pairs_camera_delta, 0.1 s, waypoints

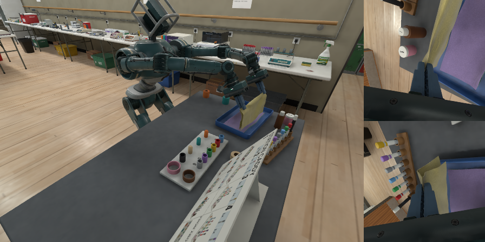R 300 -67 896, 43 89 14, -62 18 76, 2. L 471 -168 1054, 43 90 13, -61 18 77, 3. Base. Camera 1333, 1 -84 -55

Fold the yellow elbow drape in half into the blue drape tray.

R: position x=+33 y=+4 z=+13 rotation rx=+0.2 ry=-0.2 rz=+0.5 grip=+1 | L: position x=+35 y=+4 z=+12 rotation rx=-2.0 ry=+1.8 rz=-1.7 grip=+2 | base forward=+0 left=+0 turn_left=+0.0
